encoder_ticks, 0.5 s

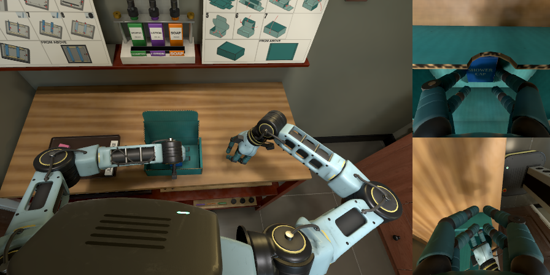R joints 54 74 -60 121 -86 76 49, 401 -227 906, 1 34 -94, -99 11 3, 6, tips 18 -11 131, 19 11 131, -19 11 131, -19 -11 131. L joints 67 17 -94 99 44 -82 -4, 457 -11 807, 38 0 -93, 2 100 1, 48, tips 19 31 131, 19 -33 132, -19 -27 131, -19 28 131. Torso joints 676. Base. Camera 89 -58 1637, 47 -9 -88, -8 -100 6
2666,2890,1360,3419,1066,2914,2604,6,18,-11,131,19,11,131,-19,11,131,-19,-11,131,2811,2239,979,3178,2549,1117,2006,48,19,31,131,19,-33,132,-19,-27,131,-19,28,131,676,0,0,2048

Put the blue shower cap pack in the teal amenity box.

2666,2890,1360,3419,1066,2914,2604,6,18,-11,132,19,11,132,-19,11,131,-19,-11,131,2810,2242,978,3181,2548,1118,2006,58,19,37,131,19,-40,132,-19,-34,131,-19,34,131,676,0,0,2048
